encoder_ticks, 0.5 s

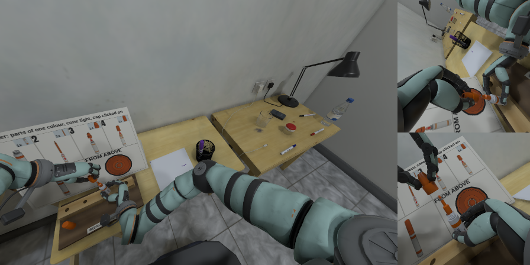R joints 77 -4 -108 72 6 -90 -132, 466 220 67, 45 86 -24, 89 -46 0, 14, tips 13 27 104, 18 53 105, 3 53 105. L joints 49 82 -43 123 98 -54 -11, 468 223 173, 20 7 -98, -31 95 0, 9, tips 12 -28 104, 18 -50 105, 3 -49 105. Torso joints 164. Base. Camera 197 -26 615, 62 -26 -74, -31 -95 8
2926,2006,820,2863,2113,1022,542,14,13,27,104,18,53,105,3,53,105,2602,2977,1558,3451,3165,1438,1924,9,12,-28,104,18,-50,105,3,-49,105,164,0,0,2048

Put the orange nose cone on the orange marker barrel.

2926,2006,820,2862,2113,1023,542,0,15,44,97,17,42,101,4,46,103,2615,2953,1535,3453,3132,1408,1965,0,12,-36,102,18,-46,103,3,-46,104,164,0,0,2048
